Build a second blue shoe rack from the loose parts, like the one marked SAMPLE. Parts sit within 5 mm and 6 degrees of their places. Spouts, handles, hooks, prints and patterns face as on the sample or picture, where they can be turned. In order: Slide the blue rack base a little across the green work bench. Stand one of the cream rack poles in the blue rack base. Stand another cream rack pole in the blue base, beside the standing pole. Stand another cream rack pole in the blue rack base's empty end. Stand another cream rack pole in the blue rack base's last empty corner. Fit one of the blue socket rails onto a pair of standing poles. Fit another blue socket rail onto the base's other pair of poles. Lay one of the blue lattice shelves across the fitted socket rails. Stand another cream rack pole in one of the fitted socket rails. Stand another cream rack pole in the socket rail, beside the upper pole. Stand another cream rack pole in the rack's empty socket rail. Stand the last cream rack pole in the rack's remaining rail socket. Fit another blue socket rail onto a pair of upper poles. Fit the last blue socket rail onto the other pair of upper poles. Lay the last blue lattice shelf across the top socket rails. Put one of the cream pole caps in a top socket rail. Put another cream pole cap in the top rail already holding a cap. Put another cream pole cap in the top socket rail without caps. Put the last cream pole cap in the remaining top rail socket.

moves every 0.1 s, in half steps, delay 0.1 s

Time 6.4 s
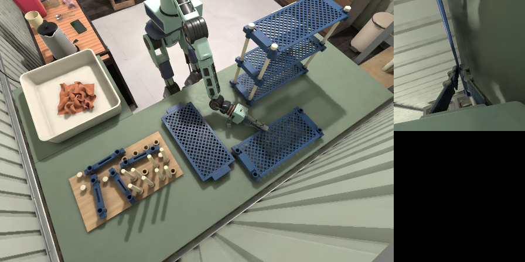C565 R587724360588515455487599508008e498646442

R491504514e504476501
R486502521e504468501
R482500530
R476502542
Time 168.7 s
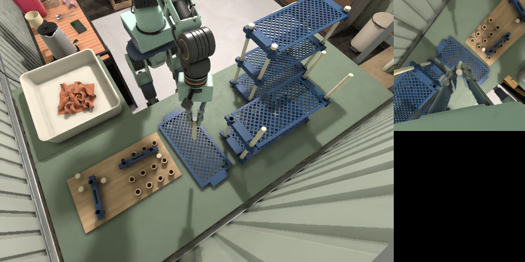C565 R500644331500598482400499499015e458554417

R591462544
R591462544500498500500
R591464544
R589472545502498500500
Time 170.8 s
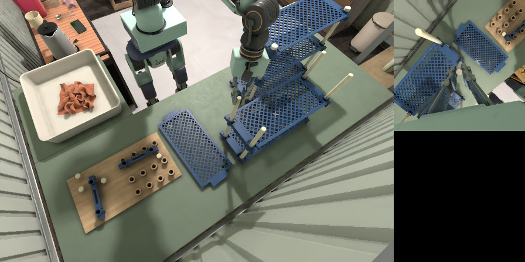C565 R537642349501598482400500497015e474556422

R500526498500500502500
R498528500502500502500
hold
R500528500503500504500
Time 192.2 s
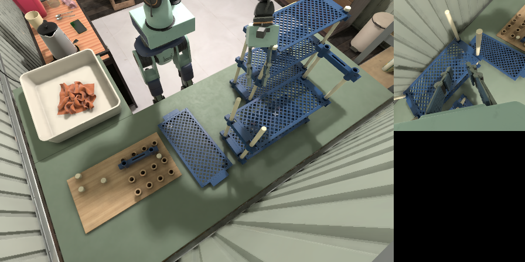C565 R554643371506581442400508501041e490544461

R400526470506524499500
R404528469506522501500
R405530467506522501500
R403534465508522498500
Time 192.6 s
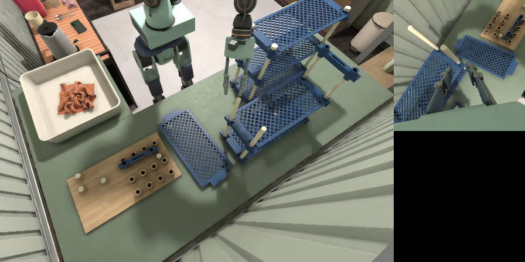C565 R535648365498583445402509516041e486543459

R405536465506522499500
R409538466506522499500
R411538466506522499500
R409540464506524499500
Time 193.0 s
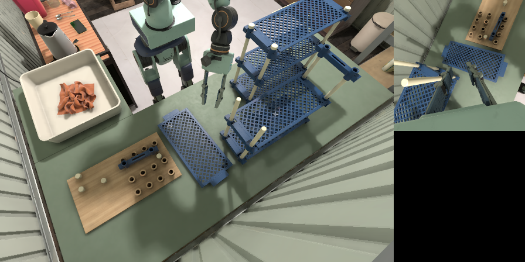C565 R511657356490586451407509535041e484544453

R410544462506524499500
R413546463506522499500
R414544463506520499500
R414546463506520499500
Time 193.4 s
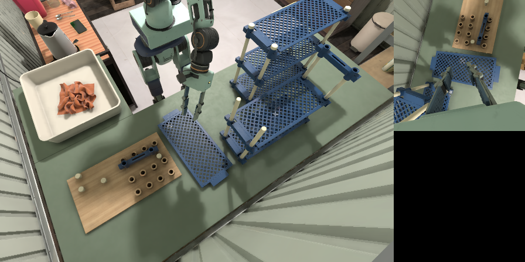C565 R491667348483589457415508552041e485547443

R416548461506522499500
R416550459506524499500
R418550460504522499500
R418552462504520499500
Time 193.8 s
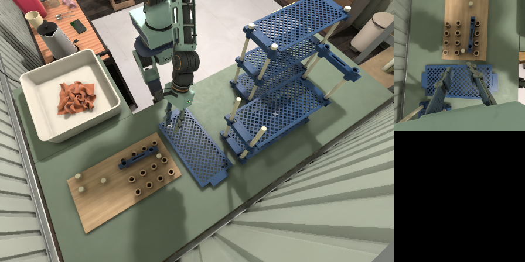C565 R474677340478591465424506564041e483554430

R416552462506522499500e468544433
R416552461506522499500
R418552460504522499500
R418552462504522499500
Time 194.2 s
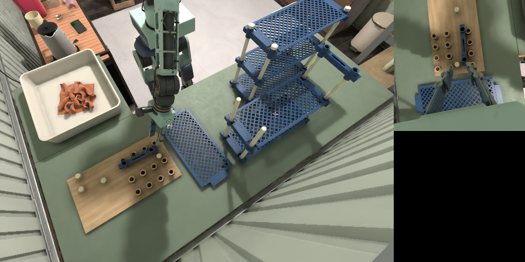C565 R454690330473593474437503578041e477564415

R420554462504520497500
R420558462504516497500
R427560466504512499500
R452550477502508500500
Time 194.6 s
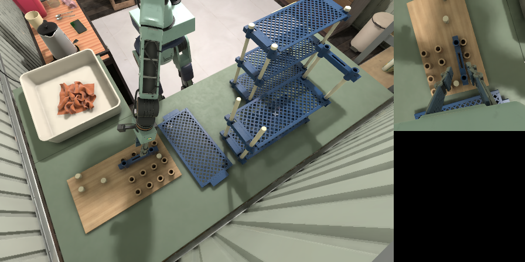C565 R436702322471594482449501586041e468578402

R475538487
R491520494
R498506498
hold
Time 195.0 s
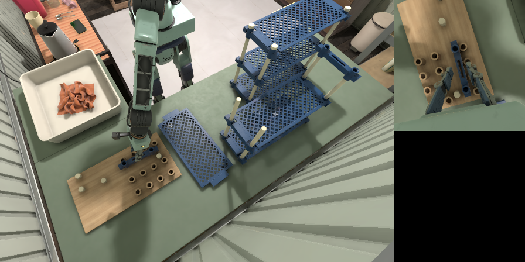C565 R431709319470594483451500587041e464586396

hold
R500518500
R500536502
R500550502
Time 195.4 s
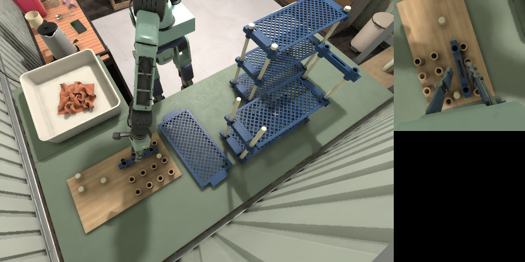C565 R431712319470594483451500587041e464587396

R500552500498500500500
R500542500
R500522500
R500506500
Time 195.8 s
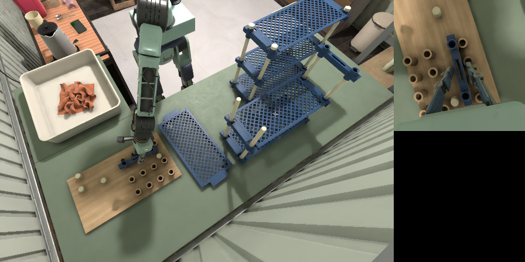C565 R431722319470594482451501587041e465594393

hold
R500500500500500500460
hold
hold
